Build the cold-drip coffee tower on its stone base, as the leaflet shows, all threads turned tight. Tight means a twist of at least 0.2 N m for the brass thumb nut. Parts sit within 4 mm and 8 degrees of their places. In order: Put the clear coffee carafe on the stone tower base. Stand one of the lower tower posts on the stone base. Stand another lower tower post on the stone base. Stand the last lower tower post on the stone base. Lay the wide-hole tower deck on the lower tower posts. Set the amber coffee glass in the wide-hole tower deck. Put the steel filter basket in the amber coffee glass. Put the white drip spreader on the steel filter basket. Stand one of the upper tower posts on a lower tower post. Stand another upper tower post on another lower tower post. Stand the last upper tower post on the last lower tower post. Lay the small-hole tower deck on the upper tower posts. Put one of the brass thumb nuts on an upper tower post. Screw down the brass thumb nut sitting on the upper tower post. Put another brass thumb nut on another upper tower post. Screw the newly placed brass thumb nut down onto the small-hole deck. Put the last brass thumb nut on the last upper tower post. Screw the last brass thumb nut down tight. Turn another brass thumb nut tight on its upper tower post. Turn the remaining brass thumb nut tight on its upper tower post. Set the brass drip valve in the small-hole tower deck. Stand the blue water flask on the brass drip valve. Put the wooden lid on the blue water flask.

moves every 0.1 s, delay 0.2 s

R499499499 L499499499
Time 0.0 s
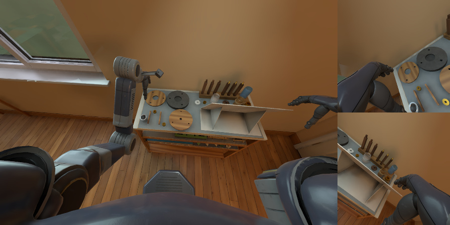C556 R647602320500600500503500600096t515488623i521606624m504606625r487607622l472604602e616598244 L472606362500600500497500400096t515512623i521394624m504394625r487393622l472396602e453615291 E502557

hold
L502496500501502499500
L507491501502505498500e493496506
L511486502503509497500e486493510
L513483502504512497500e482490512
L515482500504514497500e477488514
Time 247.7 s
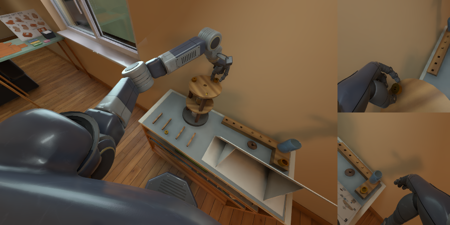C555 R669602261500600500539500592096t515488623i521606624m504606625r487607622l472604602e612598202 L567596377500600500409500458015t506474624i524434626m506455569r490458562l478459556e473564338 E523555

Lt503490498i499511498
Lt502487498i501513498
Lt499489498
Lt498489498i502511498
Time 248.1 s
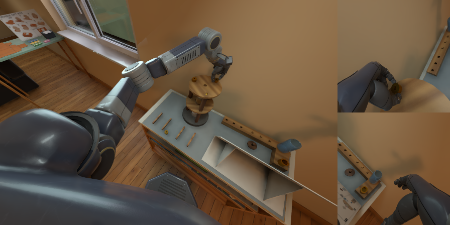C555 R669602261500600500539500592096t515488623i521606624m504606625r487607622l472604602e612598202 L566596377500600500409500458013t515473624i515435625m506456569r490458562l478459556e473564338 E523555

Lt497488498i503511497
Lt497488498i505511497
Lt496487498i505512497
Lt496486498i505513497
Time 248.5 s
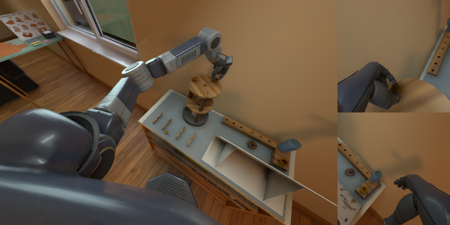C555 R669602261500600500539500592096t515488623i521606624m504606625r487607622l472604602e612598202 L567595377500600500409500458012t511472624i519436626m506455569r490458562l478459556e473564338 E523555

Lt497485498i503513497
Lt499485498i502513497
Li500512497
Lt497499500i503501500
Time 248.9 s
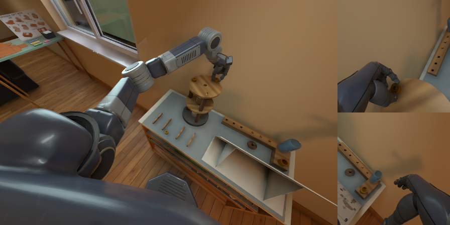C555 R669602261500600500539500592096t515488623i521606624m504606625r487607622l472604602e612598202 L567595377500600500409500458005t504468624i526441626m506455569r490458562l478459556e473564338 E523555

Lt495502500i504498500
Lt496503500i503496500
Lt501505500i499494500
Lt509507500i492492500
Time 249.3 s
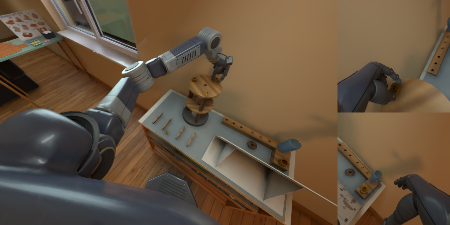C555 R669602261500600500539500592096t515488623i521606624m504606625r487607622l472604602e612598202 L567596377500600500409500458006t499468624i531440626m506455569r490458562l478459556e473564338 E523555

L498499499t514508500i486493500
Lt514506500i487495500
Lt509499499i492502499
Lt504492498i497508498
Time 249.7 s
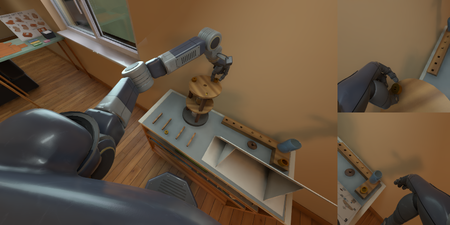C555 R669602261500600500539500592096t515488623i521606624m504606625r487607622l472604602e612598202 L566596377500600500409500458017t511476624i518432626m506455569r490458562l478459556e473564338 E523555

Lt502487498i501513498
Lt499488498i502512498
Lt498489498
Lt497489498i503511497
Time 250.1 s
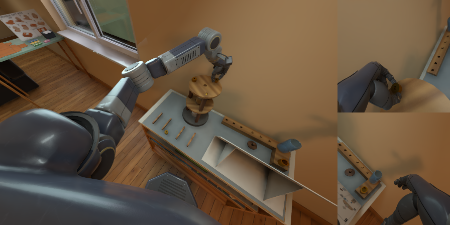C555 R669602261500600500539500592096t515488623i521606624m504606625r487607622l472604602e612598202 L566596377500600500409500458012t515473624i516435626m506456569r490458562l478459556e473564338 E523555

Lt497488498i504512497
Lt497487498i504512497
Lt497487498i504512497
Lt498486498i503513497
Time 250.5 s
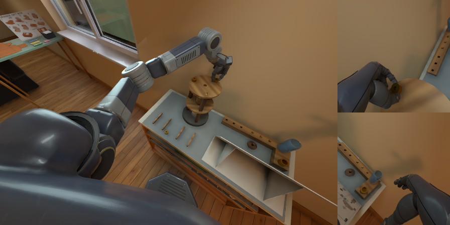C555 R669602261500600500539500592096t515488623i521606624m504606625r487607622l472604602e612598202 L566596377500600500409500458010t510472624i520437626m506455569r490458562l478459556e473564338 E523555

Lt499486498i502513497
Lt501486498
Lt497498500i503502500
Lt496501500i504499500
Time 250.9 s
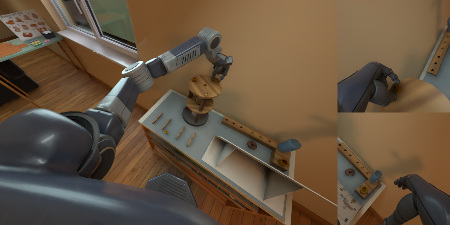C555 R669602261500600500539500592096t515488623i521606624m504606625r487607622l472604602e612598202 L566596377500600500409500458004t503467624i527441626m506455569r490458562l478459556e473564338 E523555

Lt496502500i505498500
Lt499503499i501496499
Lt506507500i495493500
Lt512508500i488492500
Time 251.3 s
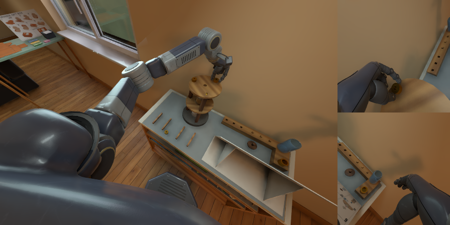C555 R669602261500600500539500592096t515488623i521606624m504606625r487607622l472604602e612598202 L566596377500600500409500458006t499469624i531439626m506455569r490458562l478459556e473564338 E523555

Lt515507500i486494500
Lt511502499i490499499
Lt506495499i495506499
Lt502489498i499511498
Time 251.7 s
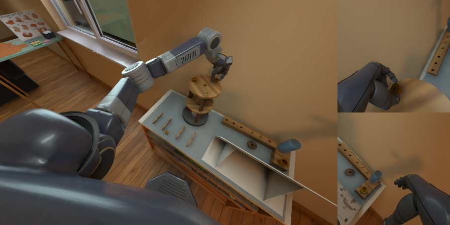C555 R669602261500600500539500592096t515488623i521606624m504606625r487607622l472604602e612598202 L566596377500600500409500458018t514476624i517432626m506455569r490458562l478459556e473564338 E523555

Lt501487498i501513498
Lt498490498
Lt498490498i503510497
Lt497489498i504511497
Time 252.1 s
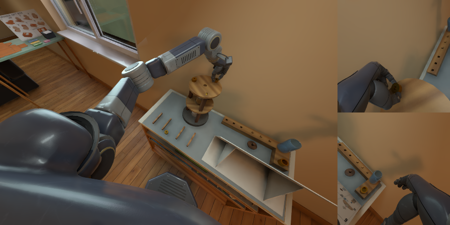C555 R669602261500600500539500592096t515488623i521606624m504606625r487607622l472604602e612598202 L566596377500600500409500458011t515472624i515436626m506456569r490458562l478459556e473564338 E523555

Lt496488498i504511497
Lt496487498i504511497
Lt497487498i504512497
Lt498486498i504513497
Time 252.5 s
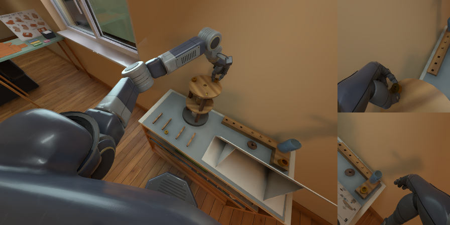C555 R669602261500600500539500592096t515488623i521606624m504606625r487607622l472604602e612598202 L566596377500600500409500458009t509471624i520437626m506455569r490458562l478459556e473564338 E523555

Li502513497
Lt501487498
Lt496499500i503500500
Lt495502500i504497500
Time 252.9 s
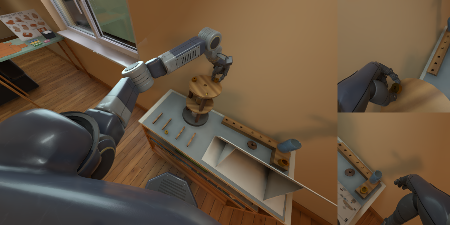C555 R669602261500600500539500592096t515488623i521606624m504606625r487607622l472604602e612598202 L566596377500600500409500458003t502466624i528442626m506455569r490458562l478459556e473564338 E523555

Lt497504500i503496500
Lt503506500i498494500
Lt510508500i491493500
Lt515507500i486493500
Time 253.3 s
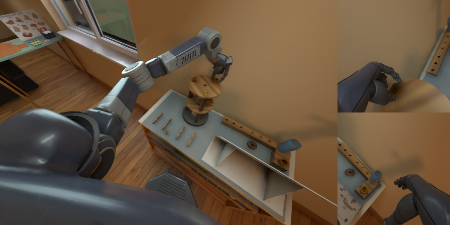C555 R669602261500600500539500592096t515488623i521606624m504606625r487607622l472604602e612598202 L566596377500600500409500458008t500470624i531438626m506455569r490458562l478459556e473564338 E523555

Lt513504500i488497500
Lt508498499i493503499
Lt503491498i498510498
Lt501487498i500513498
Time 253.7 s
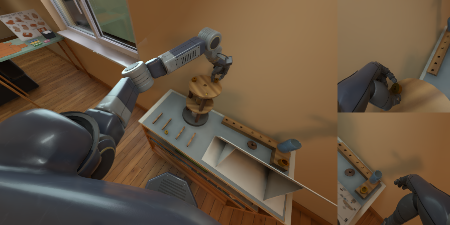C555 R669602261500600500539500592096t515488623i521606624m504606625r487607622l472604602e612598202 L566596377500600500409500458016t515475624i516433626m506455569r490458562l478459556e473564338 E523555

Lt498489498i501511498
Li502510498
Lt497490498i503510497
Lt496489498i504511497
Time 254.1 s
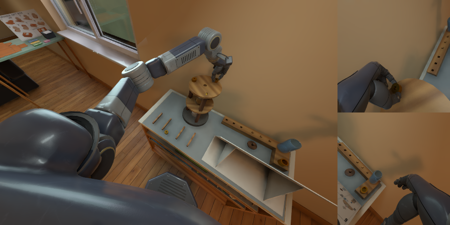C555 R669602261500600500539500592096t515488623i521606624m504606625r487607622l472604602e612598202 L566596377500600500409500458011t514472624i516436626m506456569r490458562l478459556e473564338 E523555

Lt496488498i505511497
Lt496487498i505512497
Lt497486498i504512497
Li502513497
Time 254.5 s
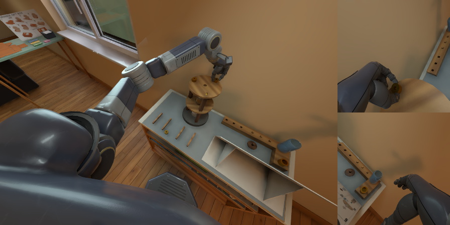C555 R669602261500600500539500592096t515488623i521606624m504606625r487607622l472604602e612598202 L566596377500600500409500458009t508470624i522438626m506455569r490458562l478459556e473564338 E523555

Lt500486498
Lt496498500i502502500
Lt495501500i504499500
Lt496502500i504497500
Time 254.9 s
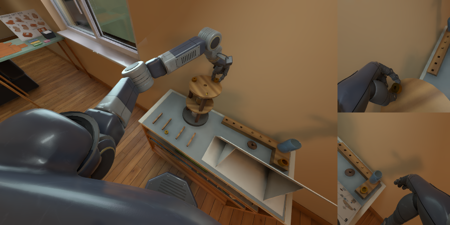C555 R669602261500600500539500592096t515488623i521606624m504606625r487607622l472604602e612598202 L566596377500600500409500458004t501467624i529441626m506455569r490458562l478459556e473564338 E523555

Lt500504500i500495500
Lt507507500i493493500
Lt513508500i487493500
Lt515506500i486495500
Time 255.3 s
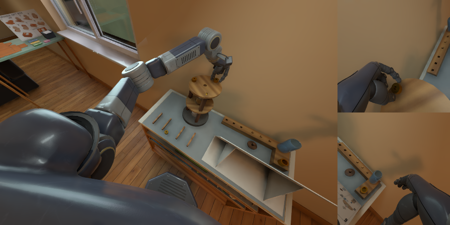C555 R669602261500600500539500592096t515488623i521606624m504606625r487607622l472604602e612598202 L566596377500600500409500458010t501471624i529436626m506455569r490458562l478459556e473564338 E523555

Lt510501499i491500499
L499500499t505494499i496507499
Lt502488498i500512498
Lt499488498i501512498
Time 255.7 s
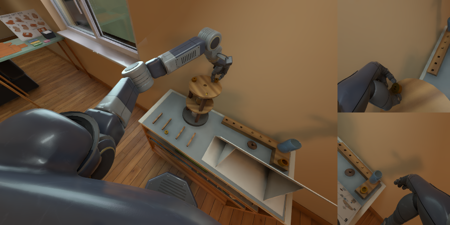C555 R669602261500600500539500592096t515488623i521606624m504606625r487607622l472604602e612598202 L566596377500600500409500458015t515474624i515434625m506456569r490458562l478459556e473564338 E523555

Li502511498
Lt498490498i503511497
Lt497489498i504511497
Lt496488498i505511497
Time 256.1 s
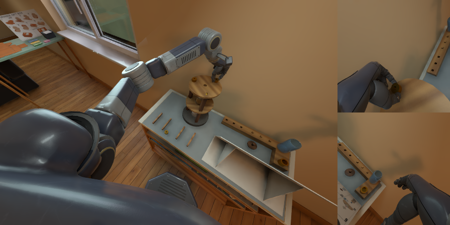C555 R669602261500600500539500592096t515488623i521606624m504606625r487607622l472604602e612598202 L567596377500600500409500458011t514472624i516436626m506456569r490458562l478459556e473564338 E523555

Lt496487498i505511497
Lt497486498i504512497
Lt498486498i502513497
Lt500486498i501513497
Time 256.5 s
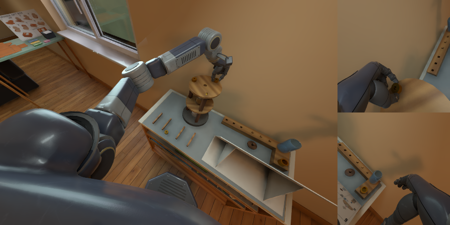C555 R669602261500600500539500592096t515488623i521606624m504606625r487607622l472604602e612598202 L567596377500600500409500458008t507470624i524438626m506455569r490458562l478459556e473564338 E523555

Lt496497499i503503499
Lt496499499i504500499
Lt495501500i504498500
Lt498503500i502497500
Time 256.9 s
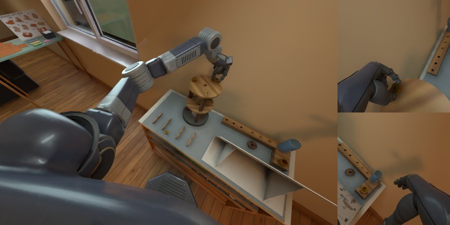C555 R669602261500600500539500592096t515488623i521606624m504606625r487607622l472604602e612598202 L567596377500600500409500458005t501468624i529441626m506455569r490458562l478459556e473564338 E523555

Lt504506500i496494500
Lt511508500i489492500
Lt515507500i485493500
Lt512503500i488498500
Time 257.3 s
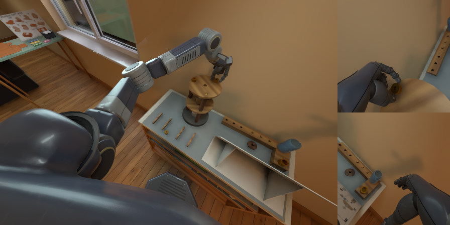C555 R669602261500600500539500592096t515488623i521606624m504606625r487607622l472604602e612598202 L567596377500600500409500458012t503472624i527435626m506455569r490458562l478459556e473564338 E523555

Lt507496499i494505499
Lt503490498i499511498
Lt501487498i501513498
Lt499489498i502511498
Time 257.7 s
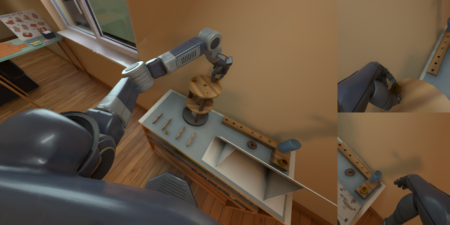C555 R669602261500600500539500592096t515488623i521606624m504606625r487607622l472604602e612598202 L567596377500600500409500458013t515473624i515435625m506456569r490458562l478459556e473564338 E523555

Lt498490498
Lt497489498i503511497
Lt496489498i504511497
Lt496488498i505512497
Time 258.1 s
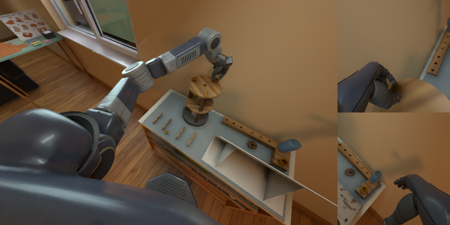C555 R669602261500600500539500592096t515488623i521606624m504606625r487607622l472604602e612598202 L567596377500600500409500458011t514472624i516436626m506456569r490458562l478459556e473564338 E523555

Lt496487498i505512497
Lt497486498i504513497
Lt498485498i502513497
Li500513497
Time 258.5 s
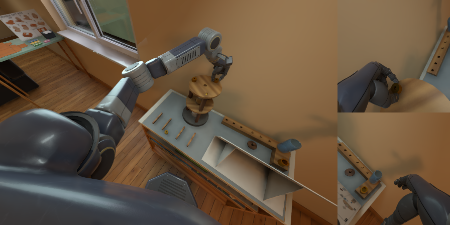C555 R669602261500600500539500592096t515488623i521606624m504606625r487607622l472604602e612598202 L567596377500600500409500458008t506470624i524438626m506455569r490458562l478459556e473564338 E523555

Lt496498500i503502500
Lt496501500i505499500
Lt497502500i504497500
Lt502505500i499494500
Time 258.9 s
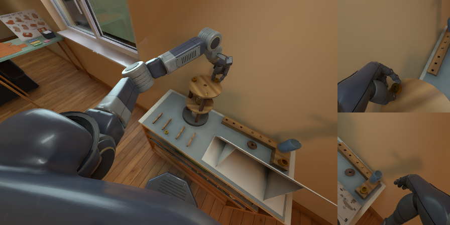C555 R669602261500600500539500592096t515488623i521606624m504606625r487607622l472604602e612598202 L567596377500600500409500458004t500467624i530441626m506455569r490458562l478459556e473564338 E523555

Lt509508500i492492500
L498499499t514508500i486493500
Lt514506499i487495499
Lt509499499i492502499
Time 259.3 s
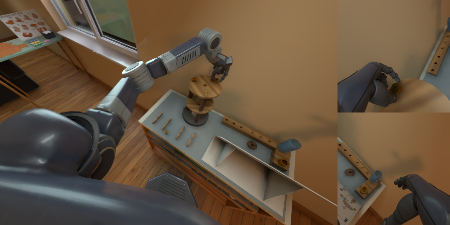C555 R669602261500600500539500592096t515488623i521606624m504606625r487607622l472604602e612598202 L567596377500600500409500458015t507474625i524433626m506455569r490458562l478459556e473564338 E523555

Lt504492498i497508498
Lt501487498i500513498
Lt498488498i501512498
Li502511498
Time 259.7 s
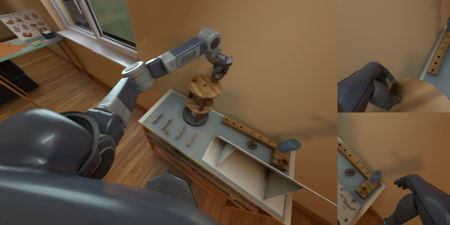C555 R669602261500600500539500592096t515488623i521606624m504606625r487607622l472604602e612598202 L566596377500600500409500458012t515473623i516435625m506456569r490458562l478459556e473564338 E523555

Lt498489498i503511497
Lt497489498i504511497
Lt496488498i505512497
Lt496487498i505512497
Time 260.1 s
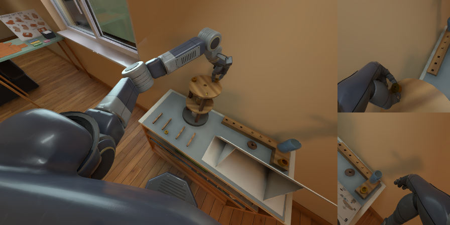C555 R669602261500600500539500592096t515488623i521606624m504606625r487607622l472604602e612598202 L567596377500600500409500458011t513472624i518436626m506455569r490458562l478459556e473564338 E523555

Lt496486498i503513497
Lt498486498i502513497
Lt500486498i500513497
Lt497497500i503503500
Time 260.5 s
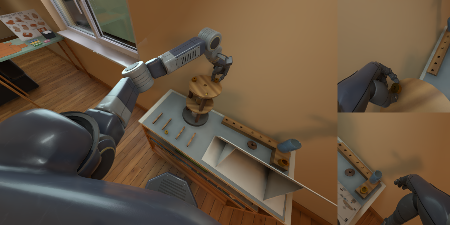C555 R669602261500600500539500592096t515488623i521606624m504606625r487607622l472604602e612598202 L567596377500600500409500458006t504469624i525439626m506455569r490458562l478459556e473564338 E523555

Lt496500500i504500500
Lt495502500i504498500
Lt499504499i501496499
Lt506507500i495493500
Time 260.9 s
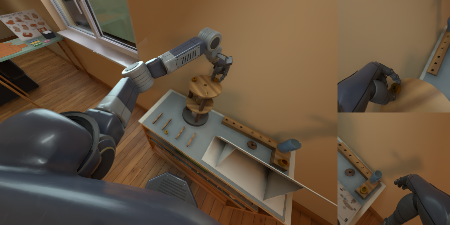C555 R669602261500600500539500592096t515488623i521606624m504606625r487607622l472604602e612598202 L566596377500600500409500458006t498468624i531440626m506455569r490458562l478459556e473564338 E523555

Lt513508500i489492500
Lt515506500i486494500
Lt511501499i490499499
Lt506495499i495506499
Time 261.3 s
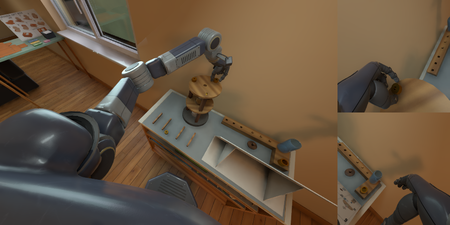C555 R669602261500600500539500592096t515488623i521606624m504606625r487607622l472604602e612598202 L566596377500600500409500458017t510475624i521432626m506455569r490458562l478459556e473564338 E523555

Lt502489498i499511498
Lt501487498i501512498
Lt498489498
Li503511498
Lt497489498i504512497
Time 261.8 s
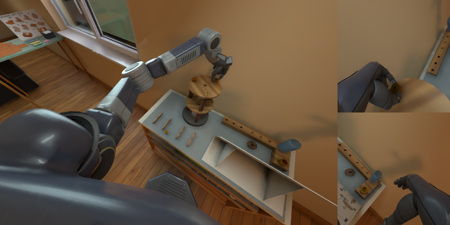C555 R669602261500600500539500592096t515488623i521606624m504606625r487607622l472604602e612598202 L566596377500600500409500458012t515472624i516435626m506456569r490458562l478459556e473564338 E523555

Lt496488498i504512497
Lt496487498i504512497
Lt496486498i503513497
Lt498485498i503513497
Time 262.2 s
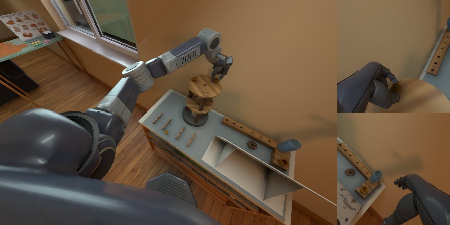C555 R669602261500600500539500592096t515488623i521606624m504606625r487607622l472604602e612598202 L567596377500600500409500458010t508471624i522437626m506455569r490458562l478459556e473564338 E523555

Lt499486498i501513497
Lt502486498
Lt497499500i504501500
Lt496502500i505498500
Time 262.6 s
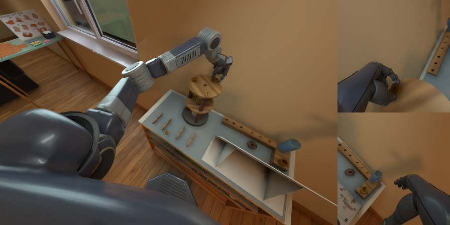C555 R669602261500600500539500592096t515488623i521606624m504606625r487607622l472604602e612598202 L567596377500600500409500458004t502467624i527441626m506455569r490458562l478459556e473564338 E523555

Lt497503500i504497500
Lt502506500i498494500
Lt510508500i491492500
Lt515507500i486493500
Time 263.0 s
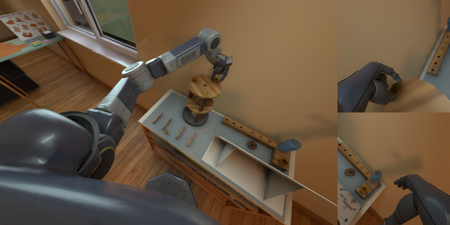C555 R669602261500600500539500592096t515488623i521606624m504606625r487607622l472604602e612598202 L566596377500600500409500458010t500471624i529437626m506455569r490458562l478459556e473564338 E523555

Lt513504499i487497499
Lt508498499i493503499
Lt503491498i498509498
Lt502487498i501513498
